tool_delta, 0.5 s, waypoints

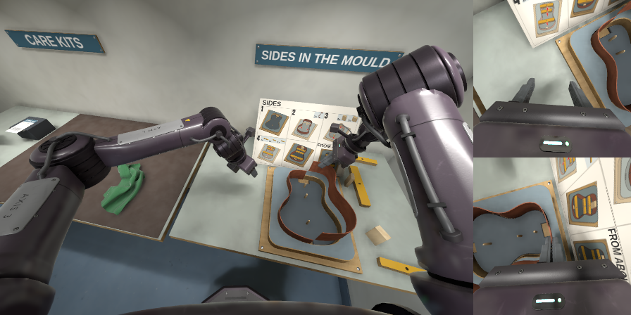R 335 506 432, -37 92 15, 36 -1 93, 2. L 39 508 411, 31 90 31, 71 0 -71, 70. Base. Camera 1452, 0 73 68, 100 0 0

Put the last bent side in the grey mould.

R497499509500499500498 L500500500 B500500500
